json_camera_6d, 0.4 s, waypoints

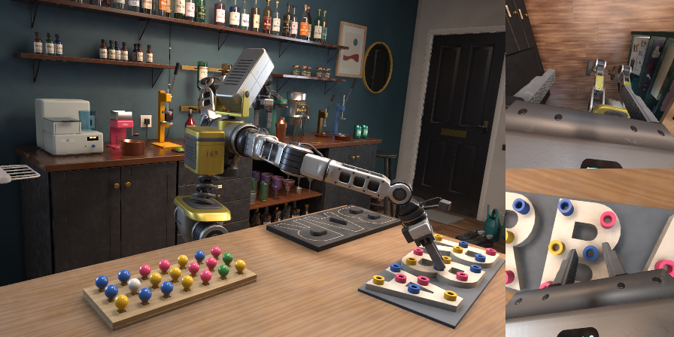R 487 242 1096, 49 87 -1, -32 17 -93, 42. L 44 -211 1995, -6 98 20, 45 20 -87, 110. Base. Camera 473, 6 -98 -20
{"right": {"position": [0.487, 0.242, 1.096], "rotation": [0.811, -0.461, -0.360, -0.319, 0.167, -0.933], "gripper": 0.042}, "left": {"position": [0.044, -0.211, 1.995], "rotation": [0.894, -0.039, 0.447, 0.445, 0.204, -0.872], "gripper": 0.110}, "base": [0.000, 0.000, 0.000]}

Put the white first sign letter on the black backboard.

{"right": {"position": [0.487, 0.247, 1.097], "rotation": [0.811, -0.461, -0.360, -0.319, 0.167, -0.933], "gripper": 0.042}, "left": {"position": [0.044, -0.211, 1.996], "rotation": [0.894, -0.039, 0.447, 0.445, 0.204, -0.872], "gripper": 0.110}, "base": [0.000, 0.000, 0.000]}
